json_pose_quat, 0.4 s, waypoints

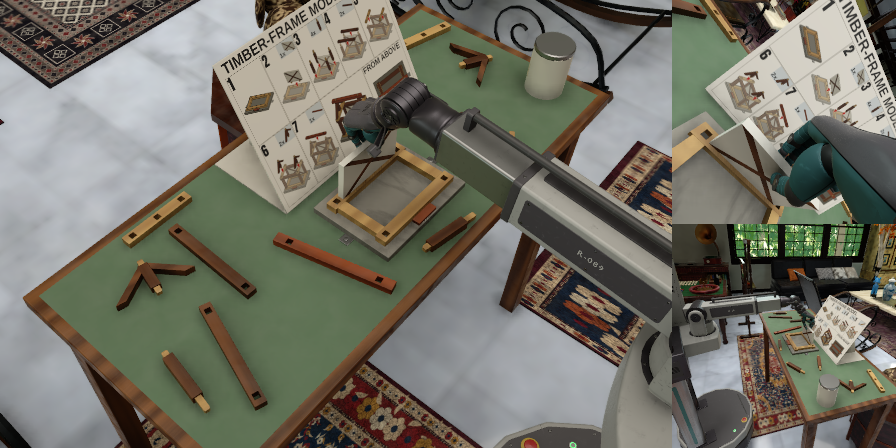R 722 -251 121, -9 -25 -96, 97 -23 -3, 13, tips 14 33 122, 24 61 122, 6 60 123, -8 29 64, -18 31 57. Base. Camera 311 738 1188, 27 -57 -78, -90 -44 0
{"arm": {"position": [0.722, -0.251, 0.121], "rotation": [0.072, 0.777, 0.615, -0.112], "gripper": 0.013, "thumb": [0.014, 0.033, 0.122], "index": [0.024, 0.061, 0.122], "middle": [0.006, 0.060, 0.123], "ring": [-0.008, 0.029, 0.064], "little": [-0.018, 0.031, 0.057]}, "base": [0.000, 0.000, 0.000]}

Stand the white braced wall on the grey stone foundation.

{"arm": {"position": [0.721, -0.251, 0.154], "rotation": [0.074, 0.779, 0.611, -0.115], "gripper": 0.028, "thumb": [0.015, 0.026, 0.122], "index": [0.024, 0.069, 0.123], "middle": [0.006, 0.068, 0.123], "ring": [-0.008, 0.029, 0.070], "little": [-0.018, 0.031, 0.064]}}
